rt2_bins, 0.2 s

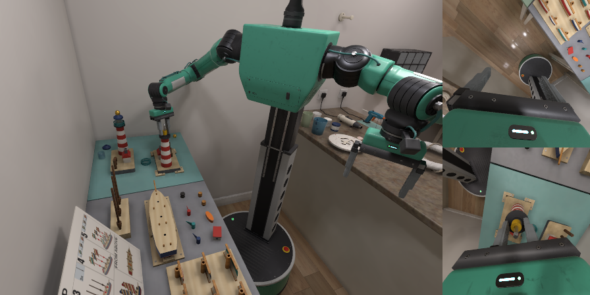R 295 -465 228, 2 17 -98, 99 -15 0, 33. L 443 421 451, 0 0 -100, 0 -100 0, 110. Base. Camera 1039 357 782, -73 -47 -50, -57 82 7

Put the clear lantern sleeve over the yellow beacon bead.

0 128 127 137 128 128 128 179 128 128 128 128 128 128 0 128 128 128
